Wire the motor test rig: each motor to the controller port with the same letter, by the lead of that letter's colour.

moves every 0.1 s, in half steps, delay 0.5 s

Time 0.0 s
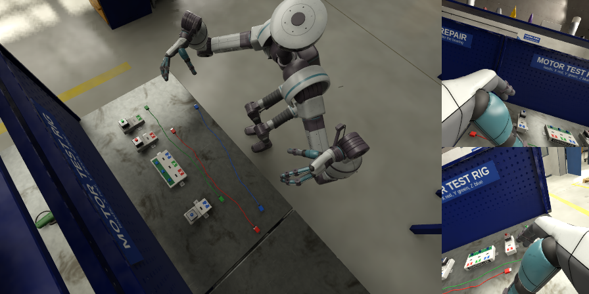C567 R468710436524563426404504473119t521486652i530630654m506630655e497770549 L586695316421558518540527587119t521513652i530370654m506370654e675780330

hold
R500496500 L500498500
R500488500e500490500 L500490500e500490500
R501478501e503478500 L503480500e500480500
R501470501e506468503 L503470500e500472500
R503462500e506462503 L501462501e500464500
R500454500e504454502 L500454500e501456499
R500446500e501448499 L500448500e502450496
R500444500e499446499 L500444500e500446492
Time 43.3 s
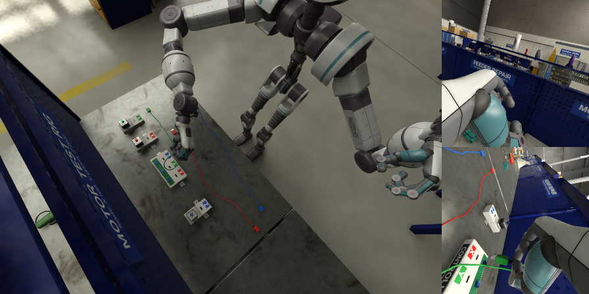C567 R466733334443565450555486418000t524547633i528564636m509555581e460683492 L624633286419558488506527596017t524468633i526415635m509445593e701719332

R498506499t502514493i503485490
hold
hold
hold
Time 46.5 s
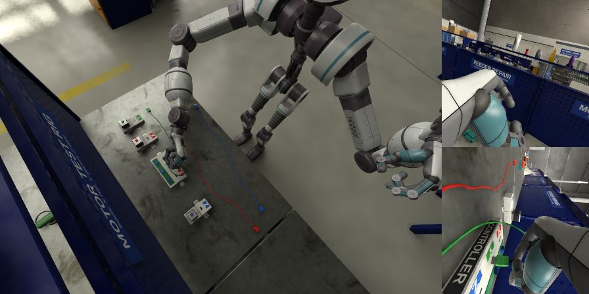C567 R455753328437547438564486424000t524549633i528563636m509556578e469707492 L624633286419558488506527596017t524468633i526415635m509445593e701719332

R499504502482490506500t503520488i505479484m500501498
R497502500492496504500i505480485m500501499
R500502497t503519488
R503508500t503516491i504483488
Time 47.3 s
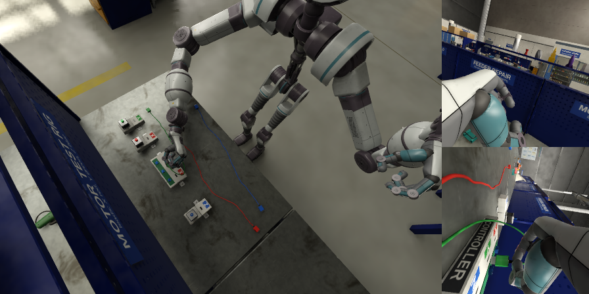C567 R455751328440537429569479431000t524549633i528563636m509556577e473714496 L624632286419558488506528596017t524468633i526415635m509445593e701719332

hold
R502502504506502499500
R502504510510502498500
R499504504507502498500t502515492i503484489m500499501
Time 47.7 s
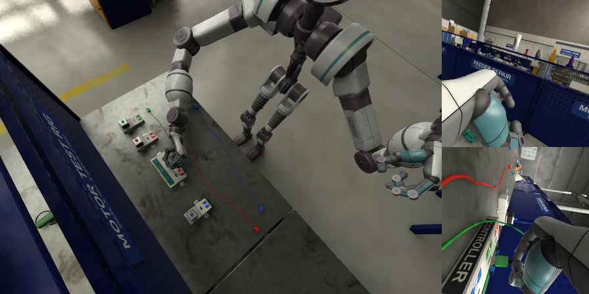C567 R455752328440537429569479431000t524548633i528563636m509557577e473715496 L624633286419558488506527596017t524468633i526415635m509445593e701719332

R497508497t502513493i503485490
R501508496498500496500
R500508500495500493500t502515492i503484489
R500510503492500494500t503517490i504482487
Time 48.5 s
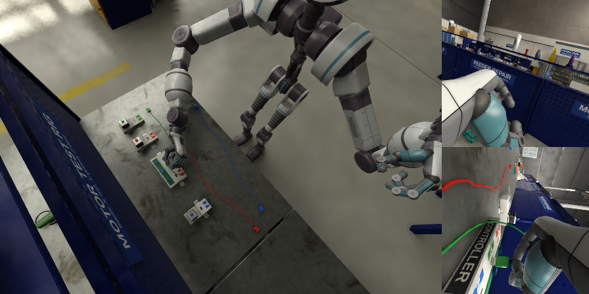C567 R455753328441541431568478429000t524548633i528563636m509556579e472713495 L624633286419558488506527596017t524468633i526415635m509445593e701719332

hold
Rt505527482
hold
R500508503
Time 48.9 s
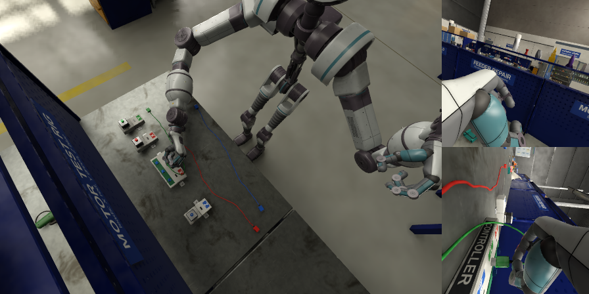C567 R455753329442540429567474430000t524549633i528564636m509556579e474716496 L624633286419558488506527596017t524468633i526415635m509445593e701719332

R499500502
R499492502500498500500
R502490501498490499500
R500490503498482499500t504525483i506474479m500500499
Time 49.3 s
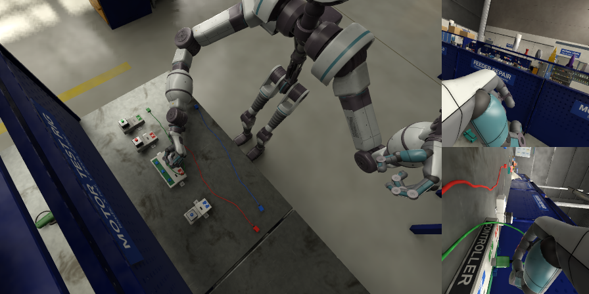C567 R455753329442540429567474430000t524549633i528564636m509556579e474716496 L624633286419558488506527596017t524468633i526415635m509445593e701719332

R500498503t504522486i506477482m500501499
R499504502t504523485i506476481
R503508500501498498500
R500502500t503519488i505480485m500500498
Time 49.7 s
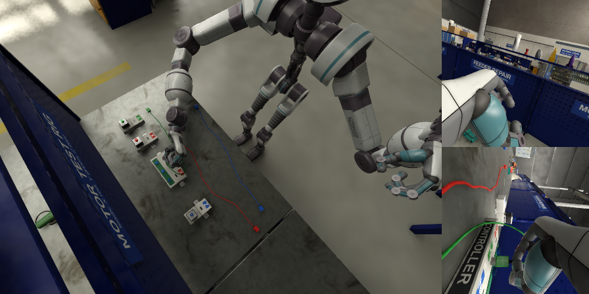C567 R455752329443540428568474431000t524549633i528563636m509556579e473715497 L624633286419558488506527596017t524468633i526415635m509445593e701719332

Rt503516491i504483488
Rt502513493i503486490m500500499
Rm500500501
hold
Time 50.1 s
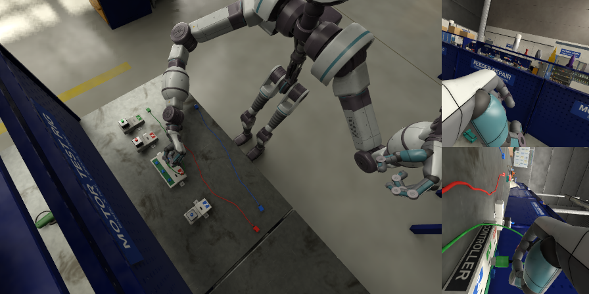C567 R456752329448540424572473436000t524549633i528563636m509556578e470709497 L624633286419558488506527596017t524468633i526415635m509445593e701719332

Rm500500502
hold
R502488501500502497500
R509450508501504493500
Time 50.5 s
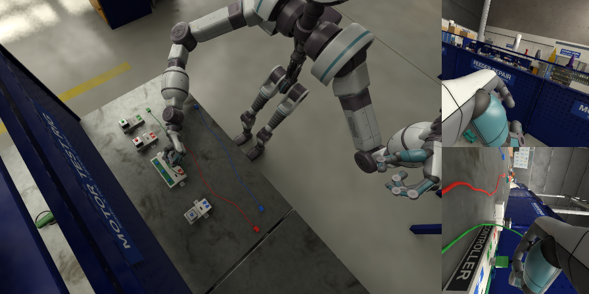C567 R456752329449540424573473437000t524549633i528563636m509556576e470709496 L624633286419558488506527596017t524468633i526415635m509445593e701719332

R520414516502506488500
R534402522502510481500t502515492i503484489
R542420524504514473500t502514493i503485490
R546446516505518468500t502513493
R542468505505518468500
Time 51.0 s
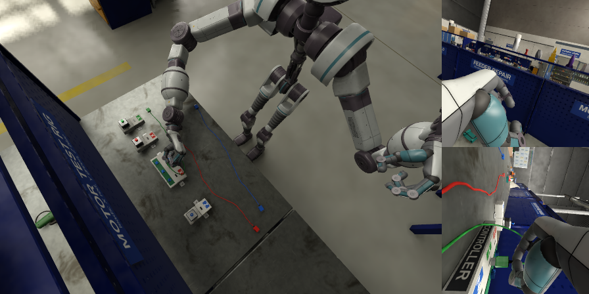C567 R456752329449541424572473436000t524549633i528564636m509556578e470709497 L624633286419558488506527596017t524468633i526415635m509445593e701719332

R544488497505518468500t502514492i503485489
R542496493502518468500t502513493i503486490
R540506491504518467500e521544481
R542508490504518467500t502514492i503484489e520542478
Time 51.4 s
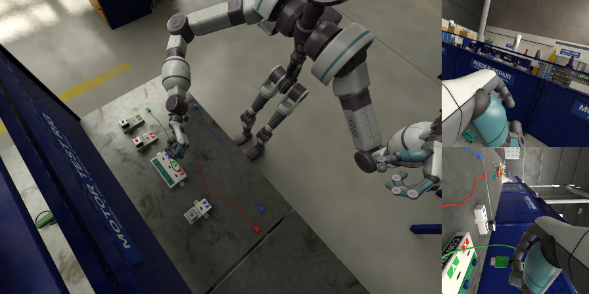C567 R462734334449549429563465431000t524549633i528563636m509556578e466700503 L624633286419558488506527596017t524468633i526415635m509445593e701719332

R539508490504518470500i503485489
R540514489504518470500
R538512487505520468500t502513493i503485490
R540512489505520468500t502514492i503485489
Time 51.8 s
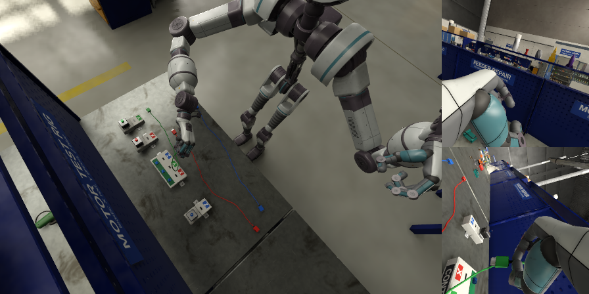C567 R471730334454563438543454422000t524548633i528563636m509556578e469707502 L624633286419558488506527596017t524468633i526415635m509445593e701719332

R539512490504518467500i503485490
R539512490504518467500t502513493
R539512490505518468500
R539512490504518470500
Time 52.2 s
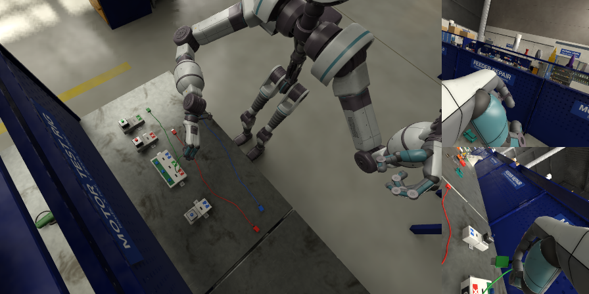C567 R480733333463575445521449416000t524548633i528563636m509556578e473715497 L624633286419558488506527596017t524468633i526415635m509445593e701719332

R539514490504518470500e528532471
R539514490505518468500
R537512489505518468500
R536514490505518468500
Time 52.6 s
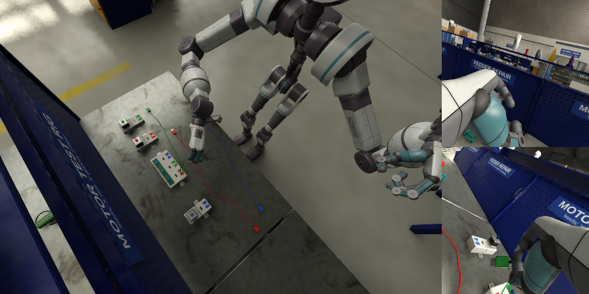C567 R490736331478585453493450413000t524548633i528563636m509556578e481726489 L624633286419558488506527596017t524468633i526415635m509445593e701719332

R538514492505518468500
R539514490505520468500
R538516492505520468500
R538522492505518468500t502514492i503485489
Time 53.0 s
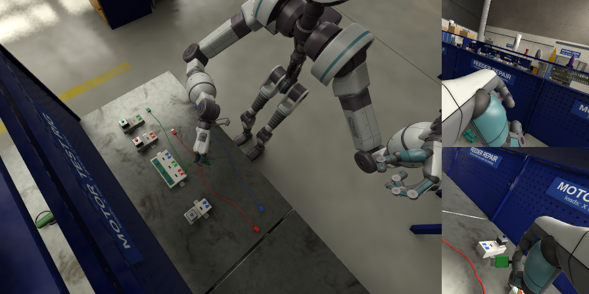C567 R498739329491590457473456414000t524548633i528563636m509556578e486732484 L624633286419558488506527596017t524468633i526415635m509445593e701719332

R535530492505518468500t502513493i503485490
R532544492504518470500e542532490
R525566494504518470500e543534501
R519580495503514474500
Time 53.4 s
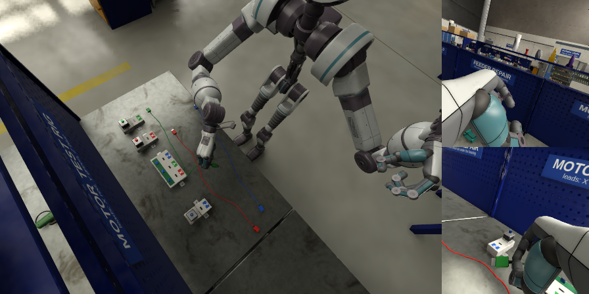C567 R506742327508591460452469418000t524548633i528563636m509556578e493739478 L624633286419558488506527596017t524468633i526415635m509445593e701719332

R510586500502510481500
R503578500502508488500
R499562502501506493500
R499544502499504494500
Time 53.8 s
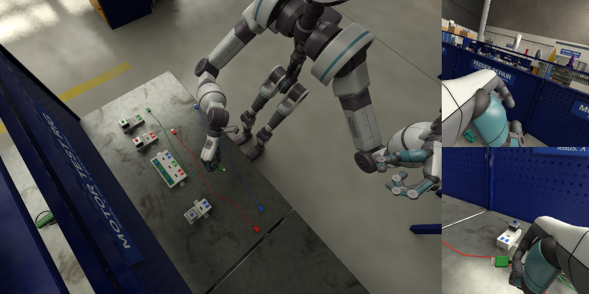C567 R515748326525589461436485425000t524548633i528563636m509556578e502746474 L624633286419558488506527596017t524468633i526415635m509445593e701719332

R499534502501502496500
R500526500
R500514500
R500504500500502500500
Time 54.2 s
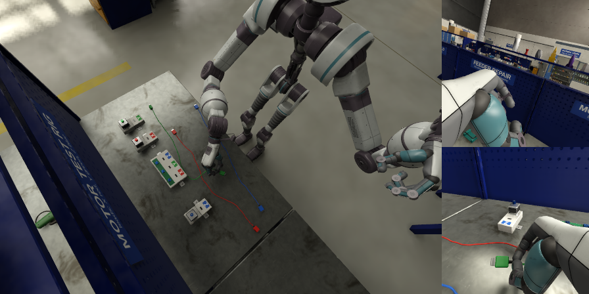C567 R518765325535585461428497430000t524548633i528563636m509556578e511753477 L624633286419558488506527596017t524468633i526415635m509445593e701719332

hold
hold
hold
Rt502511493i503488491m500499501
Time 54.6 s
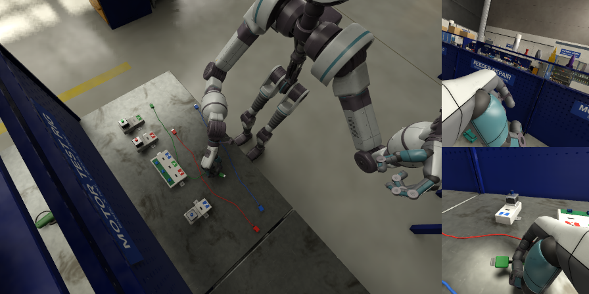C567 R518773325537584460427500431000t524548633i528563636m509556578e514755478 L624633286419558488506527596017t524468633i526415635m509445593e701719332

Rt501501497i501501496m500498506
Rt500488501i498516499m500501509
Rt500482501i497523500m500499511
Rt500481502i497521501m500499509
Rt500491500i499510500
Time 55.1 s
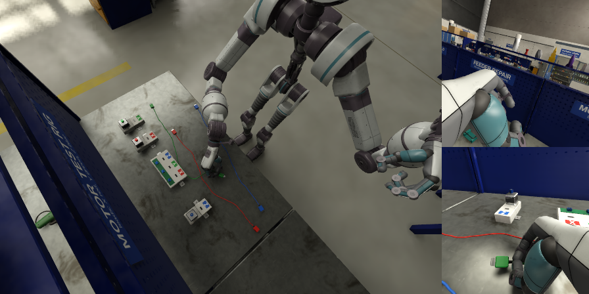C567 R517774325537584460427500432000t524548633i528563636m509556578e514755478 L624633286419558488506527596017t524468633i526415635m509445593e701719332

Ri500502500
hold
R500496500
R500484500e488492498
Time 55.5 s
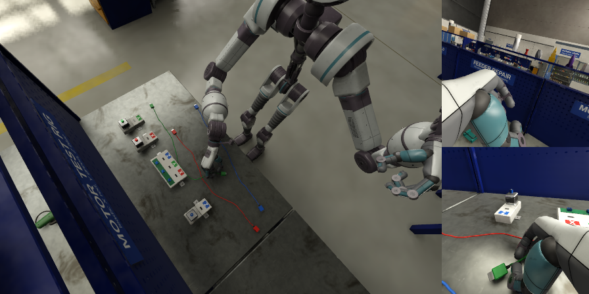C567 R517774325537584460427500432007t524539633i526577635m509556587e514755478 L624633286419558488506527596017t524468633i526415635m509445593e701719332

R494472508
R481464521
R476470524
R484482513
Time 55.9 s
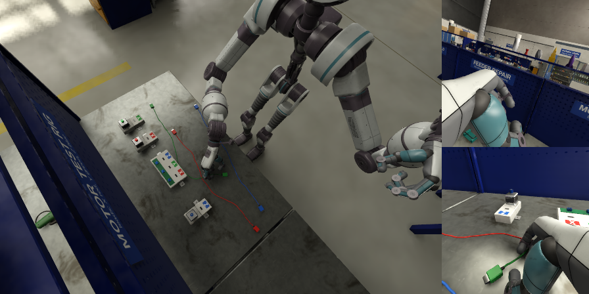C567 R517774325537584460427500432020t524530633i525587635m509554593e514755478 L624633286419558488506527596017t524468633i526415635m509445593e701719332

hold
hold
R501500498
hold
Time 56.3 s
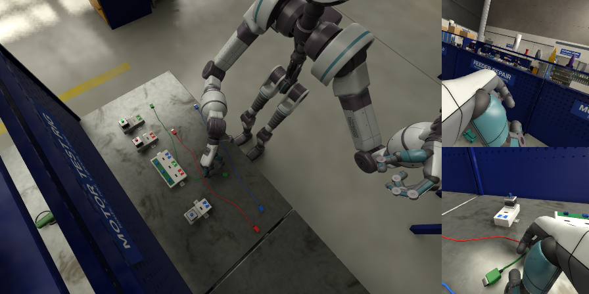C567 R516769327537584460426500432020t524530633i525587635m509554593e512753480 L624633286419558488506527596017t524468633i526415635m509445593e701719332

R500500500500498500500t500501500i500499500
R501498498500486500500
R501496493500474500500t501506498i501494498m500500498
R500494490498468499500t500501500i499500500m499500500
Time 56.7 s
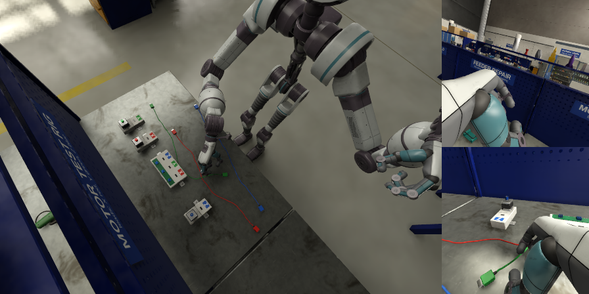C567 R514767329537584460427500432020t524530633i525587635m509554593e510753481 L624633286419558488506527596017t524468633i526415635m509445593e701719332

R502494488500466497500t500505499i500496499m500500498
R500496490501466498500t500499501i500502501m500500501
R503494490500466500500i500501501
R503496490498466499500
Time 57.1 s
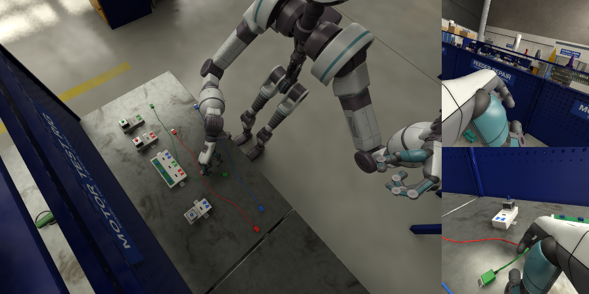C567 R514766329538584462429500429020t524530633i525586635m509554593e508752481 L624633286419558488506527596017t524468633i526415635m509445593e701719332

R503498490498466499500
R502500488500466497500
R502502488501466498500
R504504488500466500500e485472462
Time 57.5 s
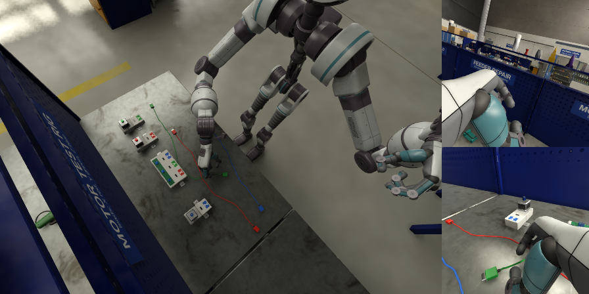C567 R515765326547584474451500413015t524534633i526583634m509554592e498743477 L624633286419558488506527596017t524468633i526415635m509445593e701719332

R504504488500466500500
R503504490500466500500
R506504489498468499500
R503502493500480500500
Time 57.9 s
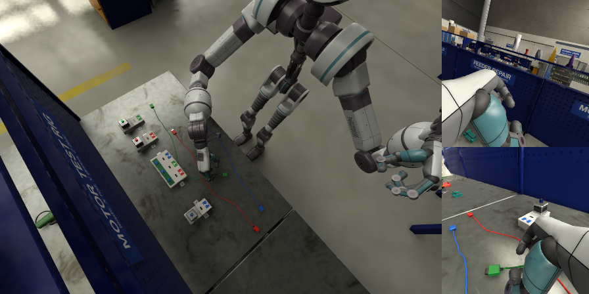C567 R516765325552584485472500404017t524532633i526585635m509554593e494738472 L624633286419558488506527596017t524468633i526415635m509445593e701719332

R501500498501492498500
R499500502
hold
R500502500
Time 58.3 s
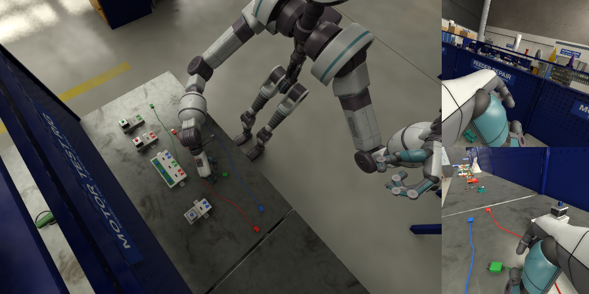C567 R517766323554584498497500400017t524532633i526585635m509554593e492733463 L624633286419558488506527596017t524468633i526415635m509445593e701719332

R510508500500498500500
R519516502500496500500
R523520503500496500500
R523520503499496502500
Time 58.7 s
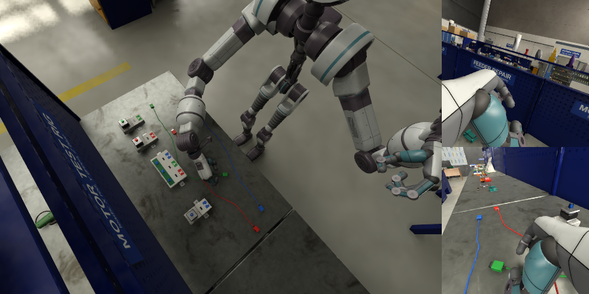C567 R518767323555584504507500400017t524532633i526585635m509554593e493731459 L624633286419558488506527596017t524468633i526415635m509445593e701719332

R516520503
R507520501500498500500
R501520498
R500518500
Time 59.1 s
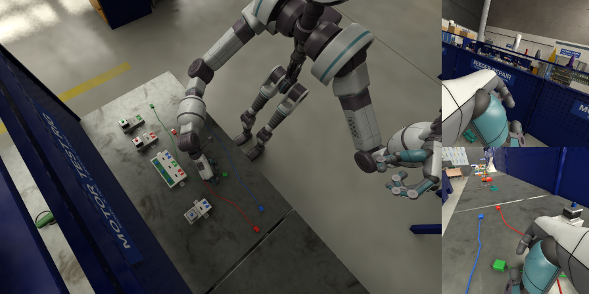C567 R520768323555584504508500400017t524532633i526585635m509554593e494732459 L624633286419558488506527596017t524468633i526415635m509445593e701719332

R500512500
hold
hold
hold
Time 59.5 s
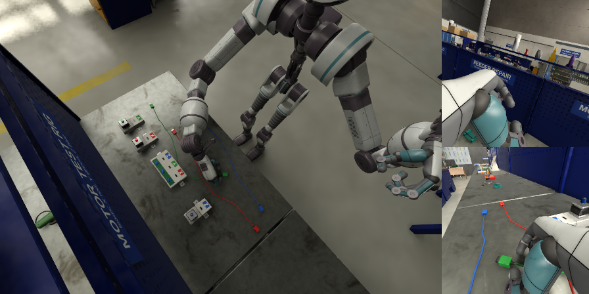C567 R523773323554584505510500401017t524532633i526585635m509554593e495734459 L624633286419558488506527596017t524468633i526415635m509445593e701719332

R500504500t499499500
R500508500
hold
hold
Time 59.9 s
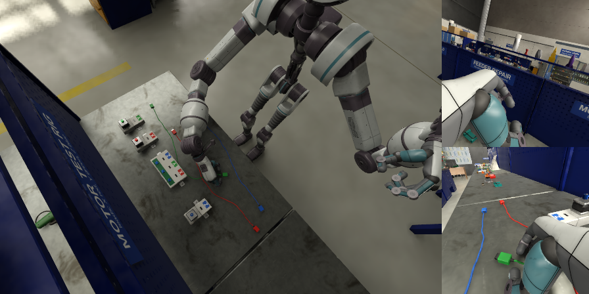C567 R523775323554584505510500401017t525532633i526585635m509554593e496735459 L624633286419558488506527596017t524468633i526415635m509445593e701719332

hold
R500502500
R500496500500502500500t498500501i499501501
R502496501500506500500
R502498501500510500500
R502506501500508500500t501500500
R502510501
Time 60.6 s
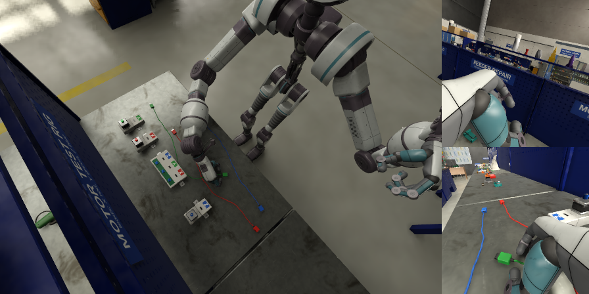C567 R523775323554584505510500401017t525532633i526584635m509554593e496735459 L624633286419558488506527596017t524468633i526415635m509445593e701719332

Ri500499499
hold
Rt500503500i501496500
Rt499504500i500496500
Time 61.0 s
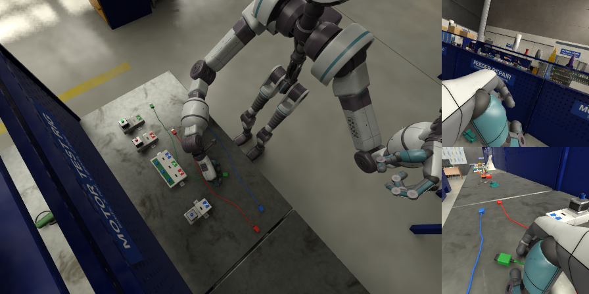C567 R523775323554584503505500400018t523532633i525585636m509554593e496736461 L624633286419558488506527596017t524468633i526415635m509445593e701719332

Ri500496500
Ri500496501
Rt499502501i500496501
Rt499502501i500496501
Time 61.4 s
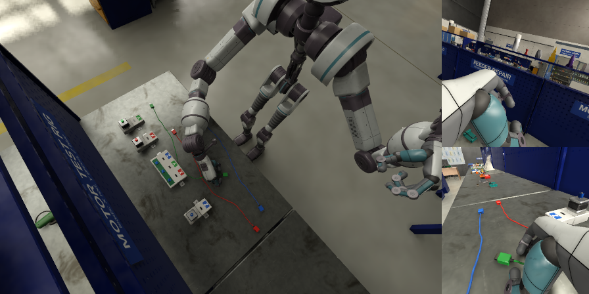C567 R523775323554584503505500400017t525532633i525584635m509554593e497736461 L624633286419558488506527596017t524468633i526415635m509445593e701719332

Rt499503500i500495500
Rt499503500i501495500
R500508500t499503500i501495500
Rt499503500i501495500
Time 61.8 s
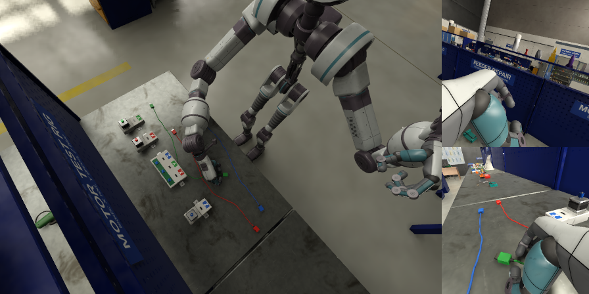C567 R523775323554584503505500400011t525535633i526579635m509554593e496736461 L624633286419558488506527596017t524468633i526415635m509445593e701719332

Rt499504500i501495500
Ri500495500
Rt498504501i500495500
Rt498504501i500495500
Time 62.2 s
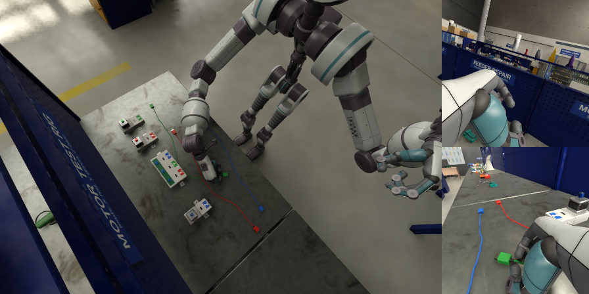C567 R523775323554584503505500400005t525538633i527572635m509554593e496736461 L624633286419558488506527596017t524468633i526415635m509445593e701719332

Rt499504500i501496499
Rt499504500i501496498
Rt499505500
Ri500497499
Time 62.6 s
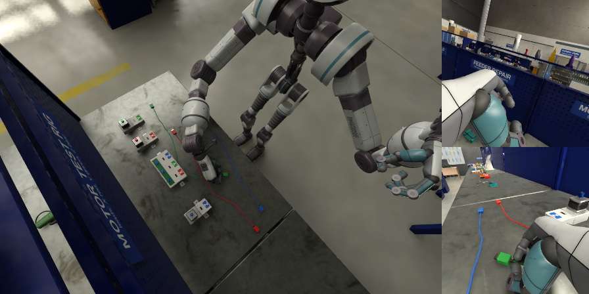C567 R523775323554584503505500400000t526541633i528567635m509554593e497736461 L624633286419558488506527596017t524468633i526415635m509445593e701719332

Rt500509496i502490494m500500498
Rt501519489i504480486m500500496
Rt503528483i506474478
Rm500500496
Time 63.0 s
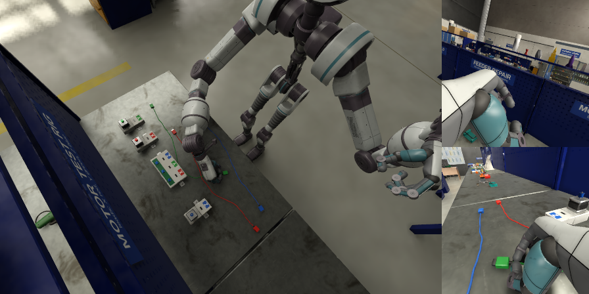C567 R523775323554584503505500400000t526544633i528565636m509554593e497736461 L624633286419558488506527596017t524468633i526415635m509445593e701719332

Ri506474478m500500496
Rt503524486i506477482m500500496
Rt503526484i506475479m500500496
Rm500500496
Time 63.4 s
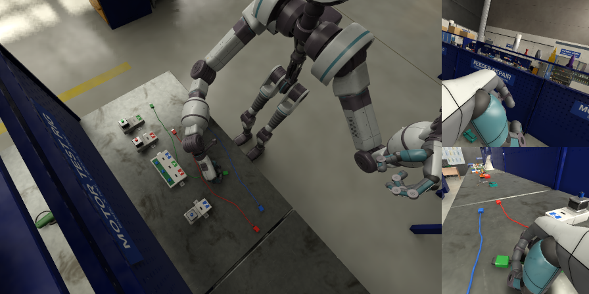C567 R523775323554584503505500400000t526546632i529564636m509554590e496736461 L624633286419558488506527596017t524468633i526415635m509445593e701719332

R500504500m500500496
R500500500m500500496
R500496500i506474479m500501497
R501492498m500501498e492492501
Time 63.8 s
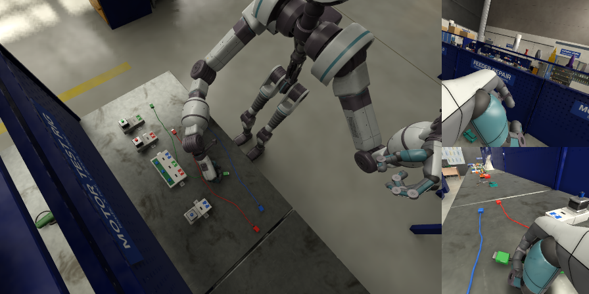C567 R523775323554584503505500400000t526548632i528562635m509554585e497736461 L624633286419558488506527596017t524468633i526415635m509445593e701719332

R498484499t503523486i506476481m500501498
R500478500t502520488i505479484m500501497
R502474501t501516491i504483487m500501497
R500468500t501513494i503486491
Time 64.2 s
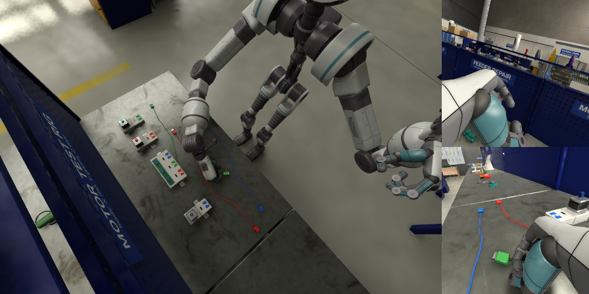C567 R524775324554584503505500400000t526548632i528563635m509555580e496736461 L624633286419558488506527596017t524468633i526415635m509445593e701719332

R498472499t501512494m500500501
R500486500
Rt501513493
Rm500500501
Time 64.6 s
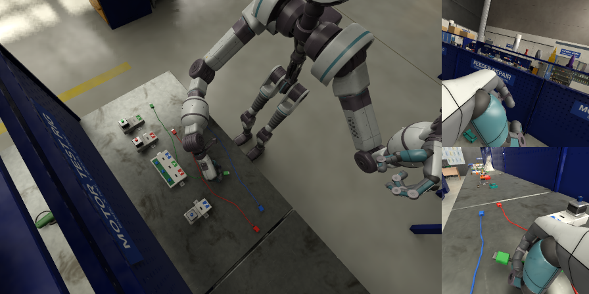C567 R524771323554584503505500400000t525548632i528563635m509556577e494734461 L624633286419558488506527596017t524468633i526415635m509445593e701719332

hold
R500510500
R500526500
R500536500
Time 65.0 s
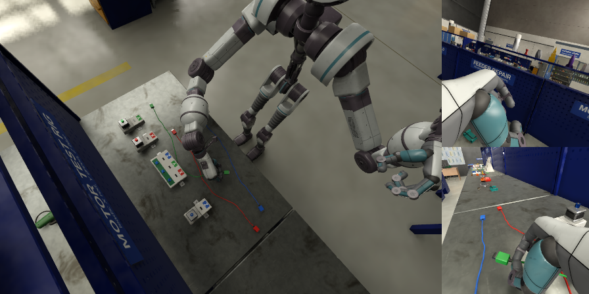C567 R524767323554584502505500400000t525547633i528563636m509556577e493733461 L624633286419558488506527596017t524468633i526415635m509445593e701719332

R500532500
R500522500
R500514500
R500508500t501511494i503489491m500499502
Rt499500499i500502496m500499506
